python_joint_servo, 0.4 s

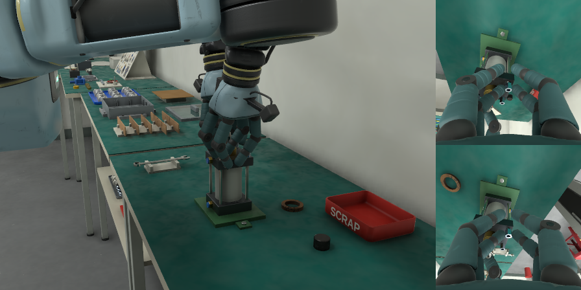R joints 101 43 -102 118 103 -71 -122, 387 -74 129, -7 22 -97, -97 -25 1, 7, tips 18 -11 131, 19 12 131, -19 13 131, -19 -13 131. L joints 128 18 -130 109 -57 45 81, 429 16 129, 6 -22 -97, 97 24 0, 8, tips 19 11 131, 19 -13 132, -19 -12 132, -19 13 132. Torso joints 658. Base. Camera 120 -714 359, 35 89 -29, 93 -36 -1
right.servo_j([1.770, 0.750, -1.786, 2.056, 1.792, -1.244, -2.136])
right.gripper.move(0.007)
right.move_thumb(0.018, -0.011, 0.131)
right.move_index(0.019, 0.012, 0.131)
right.move_middle(-0.019, 0.013, 0.131)
right.move_ring(-0.019, -0.013, 0.131)
left.servo_j([2.228, 0.322, -2.277, 1.898, -0.998, 0.778, 1.410])
left.gripper.move(0.008)
left.move_thumb(0.019, 0.011, 0.131)
left.move_index(0.019, -0.013, 0.132)
left.move_middle(-0.019, -0.012, 0.132)
left.move_ring(-0.019, 0.013, 0.132)
torso.move(0.658)
base.move(0.000, 0.000, 0.000)

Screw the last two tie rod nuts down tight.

right.servo_j([1.843, 0.775, -1.844, 2.239, 1.600, -1.177, -1.235])
right.gripper.move(0.000)
right.move_thumb(0.018, 0.003, 0.124)
right.move_index(0.019, -0.010, 0.119)
right.move_middle(-0.019, -0.011, 0.119)
right.move_ring(-0.019, 0.009, 0.119)
left.servo_j([2.010, 0.353, -2.099, 1.673, -0.969, 1.060, 0.586])
left.gripper.move(0.004)
left.move_thumb(0.019, 0.010, 0.131)
left.move_index(0.019, -0.010, 0.130)
left.move_middle(-0.019, -0.010, 0.131)
left.move_ring(-0.019, 0.008, 0.130)
